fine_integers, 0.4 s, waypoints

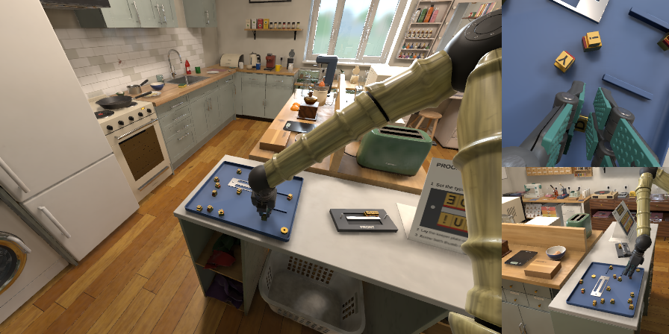R 657 -60 926, 34 -9 -94, -24 -97 1, 13. Base. Camera 138 -1 1506, 81 0 -59, -1 -100 0
65728,-6024,92568,30162,-3618,5496,1349,0,0,0

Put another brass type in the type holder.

65796,-6591,97266,30296,-3216,5386,857,13,2,1
